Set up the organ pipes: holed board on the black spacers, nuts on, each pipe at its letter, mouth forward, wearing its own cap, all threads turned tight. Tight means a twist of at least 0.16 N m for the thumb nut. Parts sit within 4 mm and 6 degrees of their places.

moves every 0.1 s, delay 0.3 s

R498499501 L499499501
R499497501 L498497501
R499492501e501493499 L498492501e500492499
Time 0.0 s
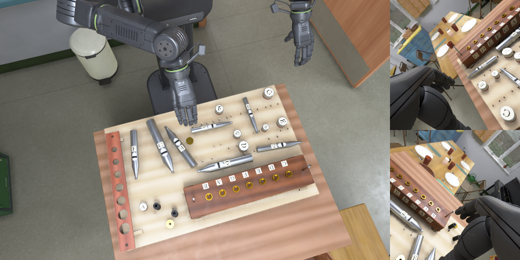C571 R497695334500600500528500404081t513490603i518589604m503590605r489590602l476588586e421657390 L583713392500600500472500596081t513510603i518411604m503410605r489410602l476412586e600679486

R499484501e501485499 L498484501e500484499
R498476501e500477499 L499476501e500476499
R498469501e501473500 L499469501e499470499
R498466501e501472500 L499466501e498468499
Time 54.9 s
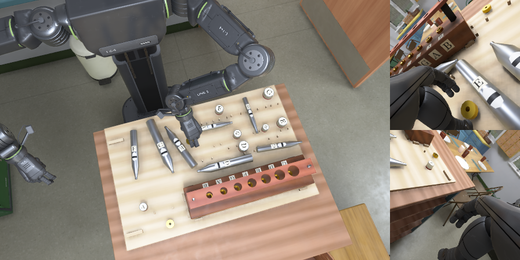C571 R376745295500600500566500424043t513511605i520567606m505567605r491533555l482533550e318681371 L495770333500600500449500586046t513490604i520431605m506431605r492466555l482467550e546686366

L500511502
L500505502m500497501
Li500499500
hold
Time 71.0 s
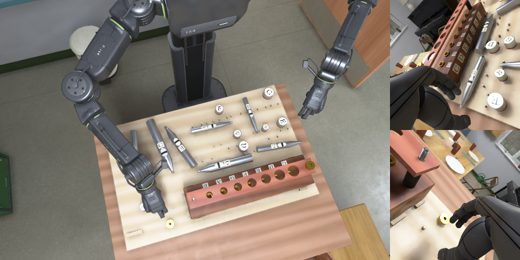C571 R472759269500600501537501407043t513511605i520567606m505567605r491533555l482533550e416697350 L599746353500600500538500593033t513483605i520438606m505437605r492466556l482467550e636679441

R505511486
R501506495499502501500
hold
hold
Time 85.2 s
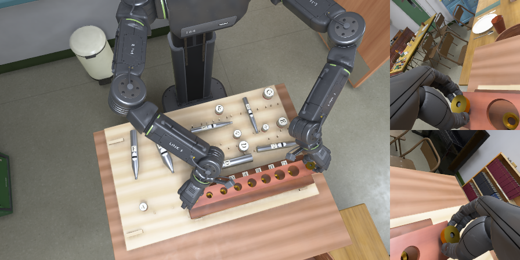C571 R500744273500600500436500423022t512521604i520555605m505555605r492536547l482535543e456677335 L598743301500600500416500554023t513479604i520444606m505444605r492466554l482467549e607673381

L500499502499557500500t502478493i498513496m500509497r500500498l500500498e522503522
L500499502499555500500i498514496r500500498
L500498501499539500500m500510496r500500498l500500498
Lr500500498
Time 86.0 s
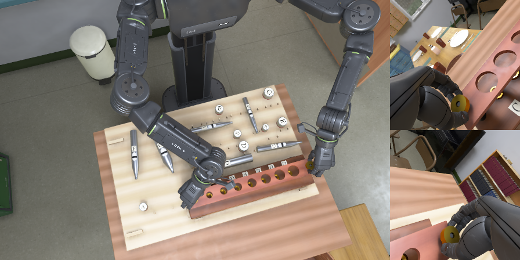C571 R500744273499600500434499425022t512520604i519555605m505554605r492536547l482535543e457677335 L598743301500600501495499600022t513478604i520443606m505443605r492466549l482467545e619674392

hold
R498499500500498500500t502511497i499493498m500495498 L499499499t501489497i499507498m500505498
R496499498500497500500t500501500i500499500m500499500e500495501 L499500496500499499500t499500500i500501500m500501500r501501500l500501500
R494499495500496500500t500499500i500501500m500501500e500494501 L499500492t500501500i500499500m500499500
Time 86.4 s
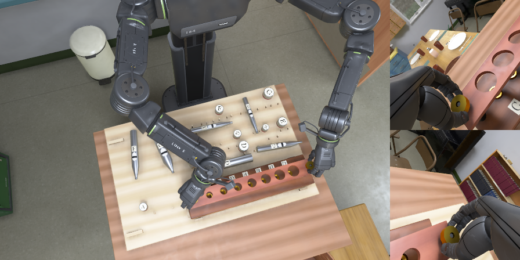C571 R500744273499600500434499425022t512520604i519555605m505554605r492536547l482535543e457677335 L598743301499600500499500600022t513478604i520443606m505443605r491466548l482466543e619674393

R492499491500496500500t500499500i500502500m500502500e501494501 L500500489500498500500t500500499i500497500m500497500
R495499488500495500500i500503500m500503500 L504500489t500499499i500496500m500496500
R499500486500495500500t500502499i500504500m500504500 L507500490t499497499i500496500m500496500
R499501485500495500500t501500499i500508500m500509500r500500502l500500501 L508500489499499500500t499499500i500492500m500492501r499500503l500500502
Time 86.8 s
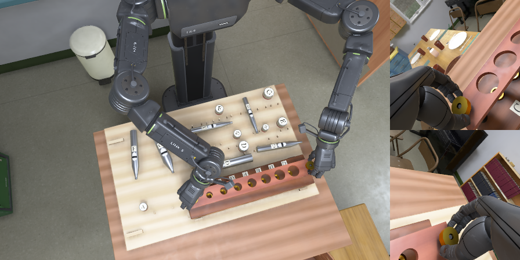C571 R499743272499600500436500423027t512515605i520555605m505555605r492536547l482535543e456676335 L599743300500600500498500600028t513484605i520443606m505443605r492466548l482467543e618675392

R498501485499495500500t503504499i500508500r500499503l500498505 L507500488i500494500m500494501
R493500486499495500500t503507500m500506500r500498506l500499504 L502500487499498500500t500494499m500496500r499499504l501500505
R489500489499496500500t502511500l500499502 L497500487t501492500r500500503
R485500494500496500500t500513500r500500503l501499502 L490499489500498499500t502491500r500501503
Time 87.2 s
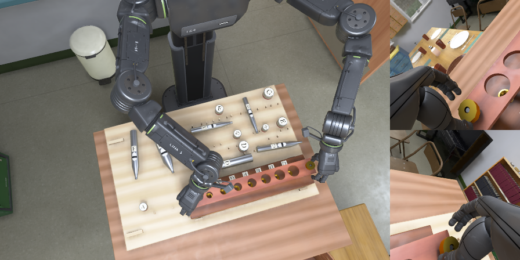C571 R499743268499600500441500419044t511505604i520562605m505562605r492536548l482535544e458675335 L601743296499600500497500600044t512493605i520436606m505436605r492467549l482467544e616676390

R483500498500495500500t497514499r500500502l501499502 L486499492t504491500r500500502
R483499504500495500500t493513499r500500502 L483498497t506492500r500500502l500500501
R485499509500495500500t491511499l500500501 L482498502t509494500l500500501
R488499513500495500500t489506500l500500501 L483499508500498500500t510498500e498496499
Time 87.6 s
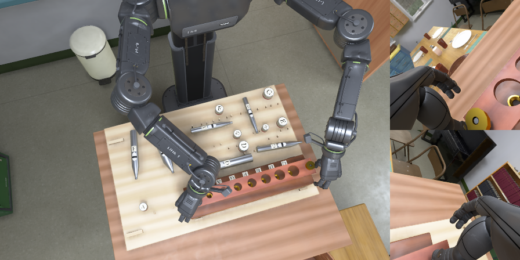C571 R498744265499600500445500416044t520509604i520566605m505566605r492534553l482533548e457676335 L602744292499600500495500600042t507489604i520434606m505434605r492467553l482467549e614677387

R494499516500494500500t487498500 L486499514t510503501e501495501
R502499516500494500500t488494501 L494500517t508509501e503494503
R509499513500494500500t491490501 L502500517500498500500t505511501e506496507
R514499507500495500500t496491501 L509501514t501511501e506499506
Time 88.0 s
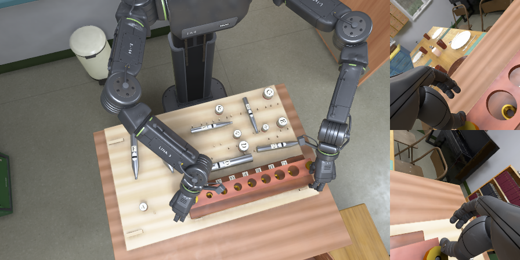C571 R493744266500600500450500414028t516525603i520566605m505566605r492534555l482532549e451675336 L597743291500600500495500600029t512476603i520434606m505434605r492467555l482467550e612676385

R516500502500495500500t502493501 L512501510500498500500t497510501
R515500497500495500500t506495501 L514501505t495508501
R513500494500495500500t510496501 L514500501500499500500t491505501
R510499490500496500500t513499501 L513501495500499500500t490501500
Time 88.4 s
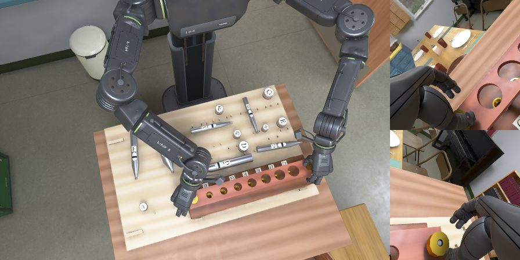C571 R495744270500600500455500411037t504516603i520566605m505566605r492534555l482532550e449674336 L596743296500600500492500600039t522485604i520434606m505434605r492467555l482467550e614674388

R506500487499496500500t515504501 L511501491t491498500
R500500485499496500500t514509501 L506501487500499500500t491494500
R494501486500495500500t509513500 L500500486t494491500
R488500491500495500500t504513500 L493500488500498500500t497490500
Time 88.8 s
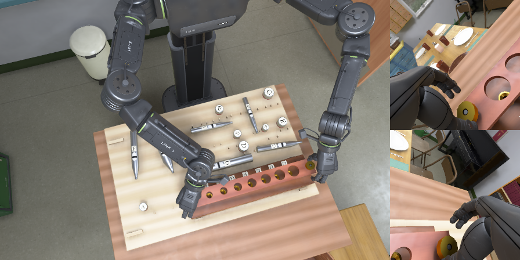C571 R499743268500600500461500408050t508503604i520566605m505566605r492534555l482532550e452675336 L601743297500600500491500600050t516496605i520434606m505434605r492467555l482467550e616675389

R485499497500495499500t499509499 L488498492t501491500
R485498504499495499500t498505500 L485497498t504493500
R487498508499495500500 L484497503499499500500t507496500
R490499512500495500500t494498501 L484498508499498500500t509499500
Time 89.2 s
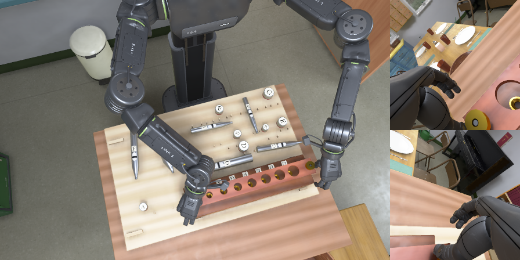C571 R499744264499600500466500406039t522514604i520566605m505566605r492534555l482532550e453676335 L602744292499600501489499599042t505489604i520434606m505434605r492467555l482467550e613676386

R493500515500495500500t491493501 L486498512t511503501
R497500516500495500500t489489501 L491499516500498500500t511509502e503495503
R502501516500495500500t487485502 L497500518t510513502e505496505
R509502513500495500500t485481502 L504501516500498500500t507516502e505498505
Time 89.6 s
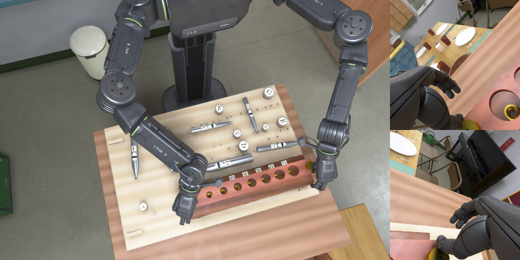C571 R496744265500600500471500404028t524525603i520566605m505566605r492534555l482532550e447675336 L598744291499600500488500599029t506476602i520434606m505434605r492467555l482467550e612675385

R515503510500494500500t488477501 L510502513t502517502e505499506
R518502505500494500500t493474501 L515502509500498500500t497517501e503501503
R518499499500495500500t501480500 L517500504t496512500e501503500
R513499493500495500500t505490500 L515500497t495505500
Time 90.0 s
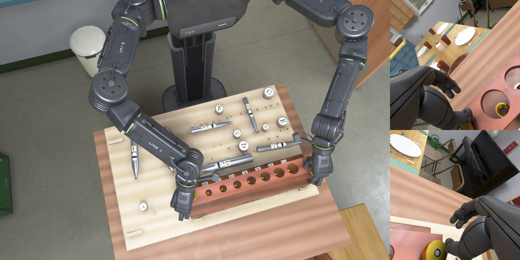C571 R495744268500600500476500403027t507526602i520566605m505566605r492534555l482532550e444674337 L596743295500600500487500599034t522480603i520434606m505434605r492467555l482467550e614673387

R507500489500495500500t507501501 L510501491500499500500t494500500
R500501488500495500500t507510501 L503500488t494496500
R495500488500495500500t506513501 L497499488500499500500t494493500
R490500490500495500500t503516500 L493499489500498500500t498490500
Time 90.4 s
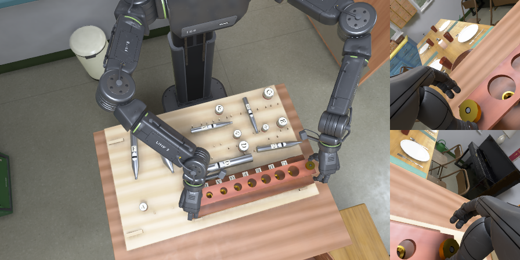C571 R502744268500600500483500402053t506500603i520566605m505566605r492534555l482532550e447675336 L602744297499600500485500599051t517497604i520434606m505434605r492467555l482467550e615673389

R487500492499495500500t499518500 L489499491t501488501
R484501497499495500500t495519499 L486499494t504487501
R483501502500495500500t493515499 L482499499500499499500t507487501
R484501508500495500500t491511499 L481499504500498499500t511489500
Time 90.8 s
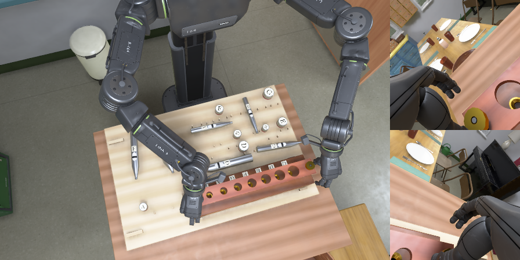C571 R502744265500600500489500401049t520504604i520566605m505566605r492534555l482532550e449676336 L603744293499600500483500599050t506497604i520434606m505434605r492467555l482467550e613675386

R487501512500495500500t489503500 L483499510t514494501
R493500515500495500500t488496501 L488499514t516502501
R500500516500495500500t489491501 L496500518499498500500t513510502
R508499515500495500500t492487501 L505501517t507513502
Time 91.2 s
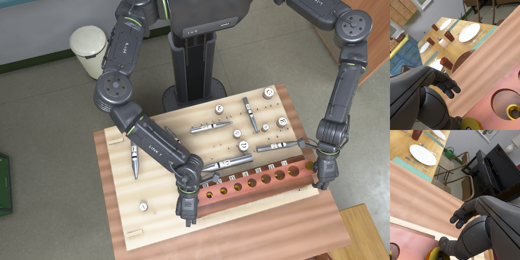C571 R498744264500600500494500400027t519526602i520566605m505566605r492534555l482532550e444676336 L599744291500600500482500598029t504476602i520434606m505434605r492467555l482467550e611674385

R513499511500495500500t497488501e507498498 L511501514500498500500t502514502
R516499505500495500500t501489501 L514501508t498512501
R516500499500495500500t505491501 L515501502500498500500t494510500
R514499494500495500500t509495501 L515501497t491506500
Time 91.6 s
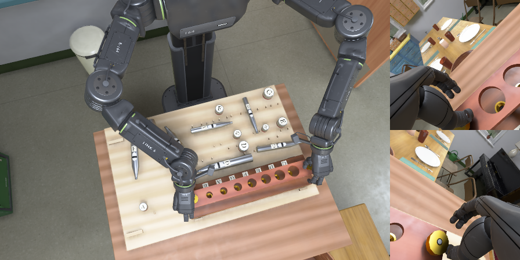C571 R497744269500600500499500400034t505519603i520566605m505566605r492534555l482532550e440675337 L597744296500600499481501598034t522480604i520434606m505434605r492467555l482467550e614673387

R512499491500495500500t512499502 L513500493t490501500
R508499489499495500500t514505502 L509500490500499500500t489496500
R503500487499495500500t513511501 L504501487t492491500
R497501487500495500500t509515501 L498501487500499500500t492487500e488502488
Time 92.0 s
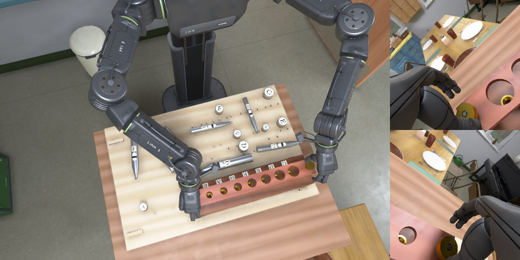C571 R501744268500600500506500400050t503503603i520566605m505566605r492534555l482532550e443675337 L601744296500600500479500598051t522498604i520434606m505434605r492467555l482467550e615673388

R491501489500496500500t504518500 L492500488500499500500t497485500
R486500493500496500500t499516499 L486499493500498500500t501485500
R483500500500495500500t497512499 L482498498t505487500
R484499506500495500500t495506499 L482498505t509492500
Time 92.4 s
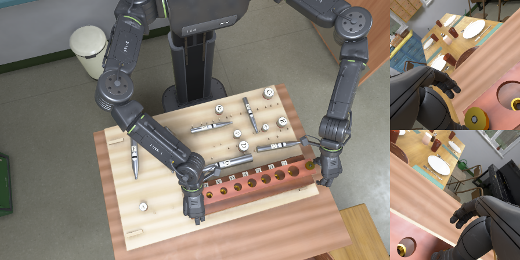C571 R504744265500600500512500401048t520505605i520566605m505566605r492534555l482532550e446677336 L603744293499600500478500597049t507495604i520434606m505434605r492467555l482467550e613675386

R487500511500495500500t493500501 L485498510499498500500t511498501
R492500515499495500500t491494502 L490499515t512505502
R496500517500495500500t488488502 L495500517500498500500t510511503
R502500517500495500500t487482503 L502501517t507515503
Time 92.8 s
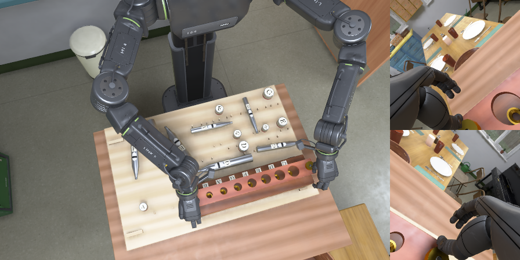C571 R500744264500600500516500401027t523526602i520566605m505566605r492534555l482532550e442676337 L599744291499600500476500597028t506475602i520434606m505434605r492467555l482467550e611674384

R507501516500495500500t490477503 L506501516t502518503
R507501518500495500500t496473503 L506501519500498500500t497520502
R505501520500495500500t502477501 L504501520t495517501e506495507
R502499515t506488500 L503501516t494511500
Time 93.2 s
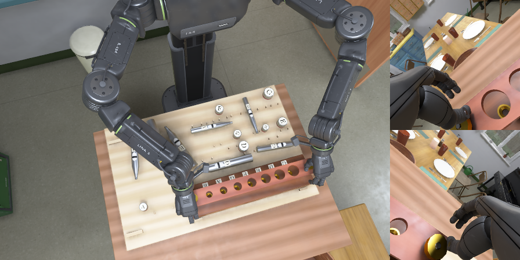C571 R498744267500600500522500402025t507528602i520566605m505566605r492534555l482532550e438676338 L597744295500600500475500597029t522476603i520434606m505434605r492467555l482467550e613672386

R499500508500498500500t506503500 L500500508t494499500
R498500503t505509500 Lt495494500
Lt497493499
hold
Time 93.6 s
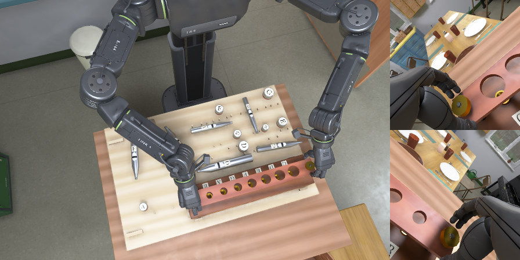C571 R500744273500600500527500404050t508503604i520566605m505566605r492534555l482532550e436676339 L599744301499600499473500596048t517495605i520434606m505434605r492467555l482467550e616671390

hold
hold
hold
R500499502
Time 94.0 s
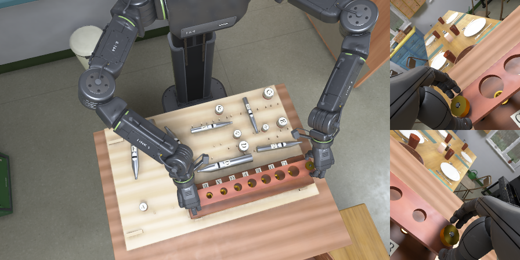C571 R500745273500600500527500404041t512512604i520566605m505566605r492534555l482532550e435676339 L598744300500600500473500596041t513488604i520434606m505434605r492467555l482467550e616671390

hold
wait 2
R502499494500496500500e508498498 L501499496500496500500
R505499489500493500500e513500496 L504500490500493500500
R509499489500490500500e515503495 L508500490500490500500
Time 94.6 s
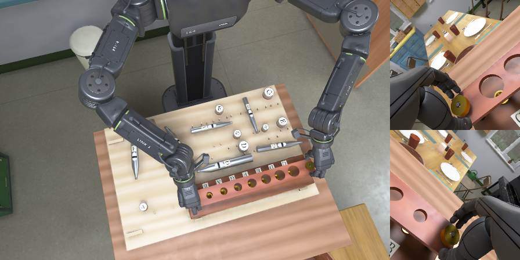C571 R500744273500600500527500404041t512512604i520566605m505566605r492534555l482532550e435675339 L598744301499600500473500596041t513488604i520434606m505434605r492467555l482467550e616671390

R511500493500490500500 L512500494500489500500
R513500495500489500500t501505500 L513500496500489499500t499496500
R513500494500489500500t502508501 L514500494500489499500
R511500491500489500500t502511501 L512500491500489500500t498491500
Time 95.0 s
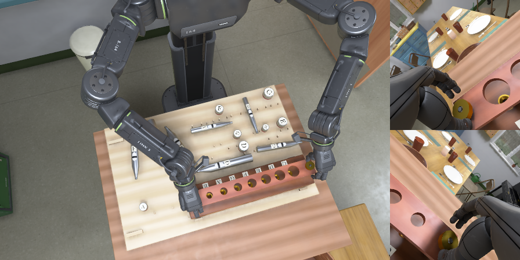C571 R501744271500600500533500406044t512509604i520566605m505566605r492534555l482532550e438675338 L599744298499600500467500594044t513490604i520434606m505434605r492467555l482467550e614671387

R509500489499489500500t502514500 L508501489500489500500t499488500
R503501488500489500500t500517500 L502501488499489500500t501487500
R497501488500489500500t496517499 L497500488499489500500t505487500
R491500491500488499500t493512499 L491499491500489499500t507490500
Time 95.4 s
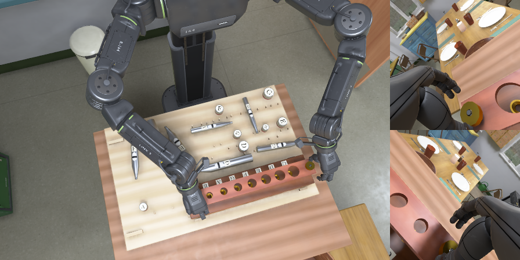C571 R505744269499600500545501411050t514503605i520566605m505566605r492534555l482532550e441677337 L603744297500600500455500589048t511495604i520434606m505434605r492467555l482467550e612672386

R487500496499488499500t492506499 L487498496500488499500t508493500
R485499503499488499500t495501499 L485498502500488499500t509499501
R487498508499489500500t496497500 L486498507499489500500t508504501
R491499512500489500500t497493500 L490499512499489500500t506509502
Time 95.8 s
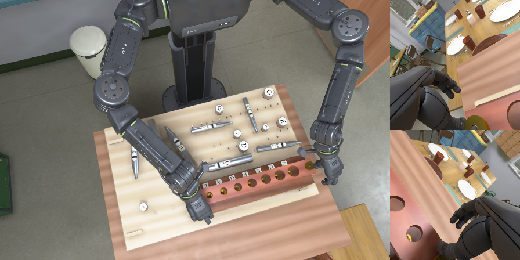C571 R507744265499600500556501417033t515521604i520566605m505566605r492534555l482532550e443680337 L605745293499600500444500583035t508481604i520434606m505434605r492467555l482467550e609673382

R495499515500489500500t499490501 L494500515500489500500t503512502
R500500517500489500500t501488501 L499500517500489500500t499514502
R503499518500489500500t504487502 L503500518500489500500t495515501
R508500516500489500500t506489501e501501500 L508500516500489500500t494513500
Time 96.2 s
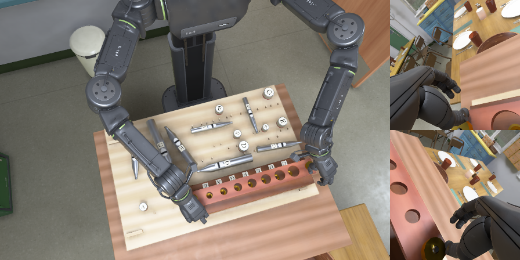C571 R502744265500600500566500425028t509525603i520566605m505566605r492534555l482532550e438681338 L600744293500600500434500575028t517475603i520434606m505434605r492467555l482467550e606672380

R513499514500489500500t509492501e506503498 L513500514500489500500t492509500e504506502
R517499509500489500500t510497501e512505497 L516500509501489500500t491503499e502509501
R517499504501489500500t507502501 L516501504501489500500t492498499e498509497
R515500498501489500500t504505501 L514501498500489500500t495496499
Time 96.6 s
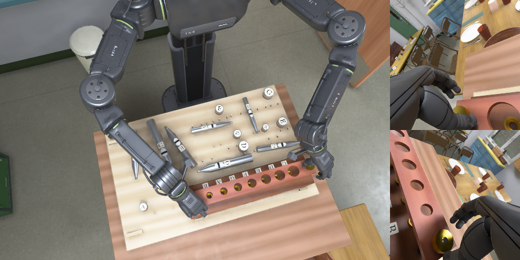C571 R501745270500600499576500434042t506511604i520566605m505566605r492534555l482532550e435682339 L600744298499600499425500566044t520490605i520434606m505434605r492467555l482467550e607671381

R510500494500489500500t501507500 L510501494500489500500t498494500
R506500492500489500500t499509500 L506500492500489500500t501492500
R502500491500489500500t496511500 L502499490500489499500t504491501
R498500490500489500500t494511500 L498500490500489499500t507490501
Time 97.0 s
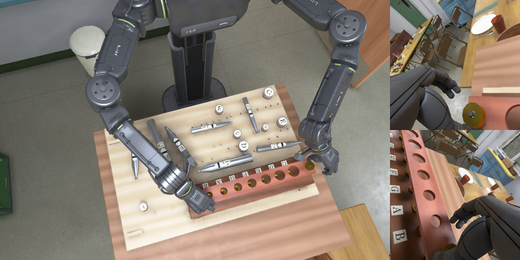C571 R507744272499600500583500445049t517504605i520566605m505566605r492534555l482532550e438684338 L605744300499600500417499556049t509495604i520434606m505434605r492467555l482467550e608673382

R493501491500489500500t492510500 L494500490500488500500t510491501e477502485
R488501493500489499500t490507500 L488500493500488500500t513493501e479500488
R485502496500488499500t488501500 L484500497500488499500t514498501
R481501496500488500500t486496500 L482499503500489499500t513504501
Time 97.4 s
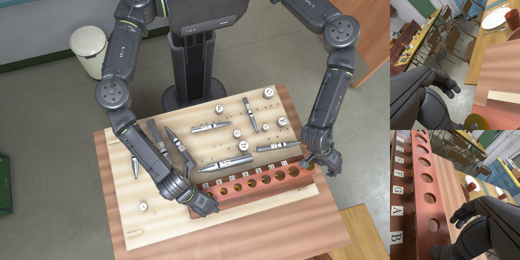C571 R509744270499600500590501456042t524511605i520566605m505566605r492534555l482532550e444687337 L608744298500600500411500545043t503489603i520434606m505434605r492467555l482467550e604676378

R478501497499488500500t487490500 L483499508500489499500t509510502
R479500510499489500500t491487500 L481499511500489500500t504514502
R483498525500490500500t500492500 L480499510500490500500t499515502e486500492
R489498526500493500500t505496501 L485499508500493500500t497511500e487498494
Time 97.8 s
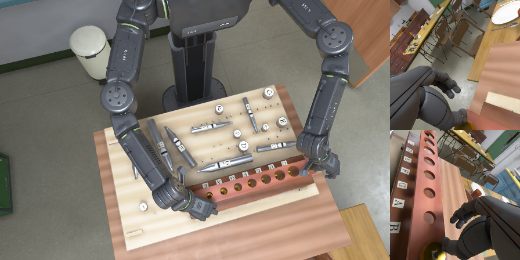C571 R506744267500600500595500468027t514526603i520566605m505566605r492534555l482532550e446689336 L605745296499600500405499532027t516474603i520434606m505434605r492467555l482467550e598675375

R495499517t506499501 L492499504500496500500t494503500e490501495
R499500507 Lt494498500e494502497
Lt495497500
hold
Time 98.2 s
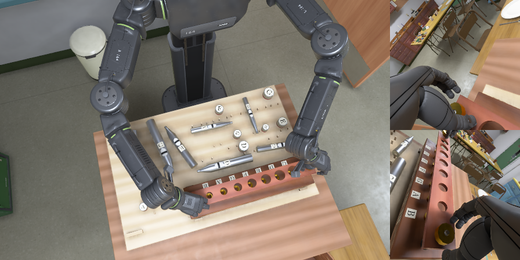C571 R500744272500600499598500479040t509513604i520566605m505566605r492534555l482532550e439690338 L598744298500600500402500521043t519489605i520434606m505434605r492467555l482467550e595674373

hold
R507498501 L500499503
R514498500
R516498503
